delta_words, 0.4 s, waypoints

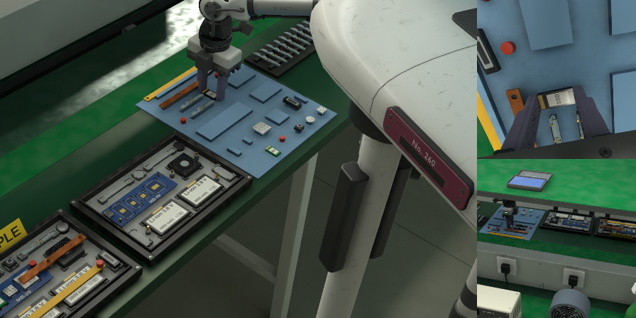R 17 1025 1363, -1 100 0, 80 1 -59, 39. Base. Camera 1040, 5 67 74, 100 -7 0

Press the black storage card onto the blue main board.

R left 10 up 39 near 26 close 10 B500500500
